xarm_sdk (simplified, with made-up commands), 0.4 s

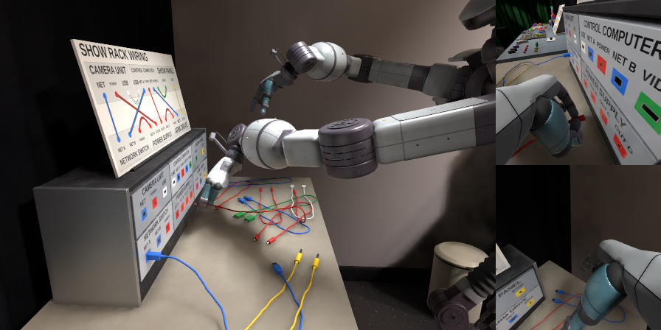R 773 -348 1138, 45 17 -88, 35 -94 0, 83, tips 21 -14 152, 22 125 154, 8 55 93. L 926 -25 873, 45 0 -89, 0 -100 0, 0, tips 24 -53 133, 26 -78 135, 9 -56 78. Base. Camera 698 960 1275, 8 -96 -26, -100 -8 -1
right.set_servo_cartesian([773.1, -348.4, 1138.3, -180.0, -28.6, 20.5])
right.set_gripper_position(596)
right.move_thumb(21.4, -13.8, 151.8)
right.move_index(22.0, 125.4, 154.1)
right.move_middle(8.3, 54.7, 92.7)
left.set_servo_cartesian([925.8, -24.9, 872.7, 179.8, -26.9, 0.1])
left.set_gripper_position(0)
left.move_thumb(24.1, -53.1, 132.6)
left.move_index(26.2, -78.3, 134.7)
left.move_middle(8.7, -55.9, 78.2)
base.move(0.0, 0.0, 0.0)

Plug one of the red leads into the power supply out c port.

right.set_servo_cartesian([773.4, -348.7, 1138.3, -179.9, -28.7, 20.4])
right.set_gripper_position(595)
right.move_thumb(21.2, -13.5, 151.9)
right.move_index(21.8, 129.5, 152.5)
right.move_middle(8.3, 54.7, 92.6)
left.set_servo_cartesian([927.8, -26.7, 871.6, 179.8, -27.0, 0.0])
left.set_gripper_position(1)
left.move_thumb(24.1, -56.1, 130.6)
left.move_index(26.2, -75.3, 133.7)
left.move_middle(8.7, -55.4, 78.4)
base.move(0.3, 0.0, 0.0)
